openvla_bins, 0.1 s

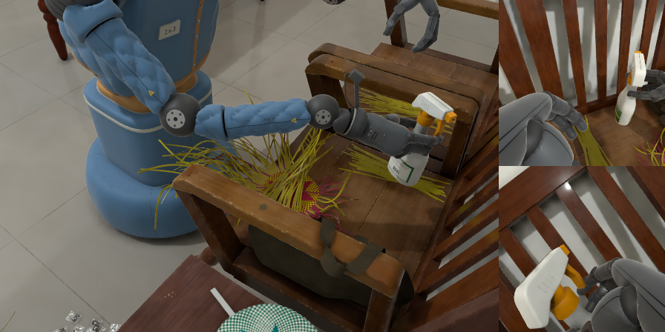R 365 -74 910, 84 -9 53, 45 65 -61, 37, tips 17 25 123, 27 88 125, 6 69 124, -14 43 57. L 364 -302 1012, -47 79 39, -79 -58 21, 60, tips 17 -9 124, 27 -85 125, 6 -85 125, -16 -85 121. Camera 859, 0 -71 -71

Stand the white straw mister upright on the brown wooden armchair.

129 139 140 128 128 128 60 128 128 128 128 128 128 128 128 128 128 128 128 128 128 128 128 128 128 159 128 128 128 128 128 128 128 128 128 128 128 128
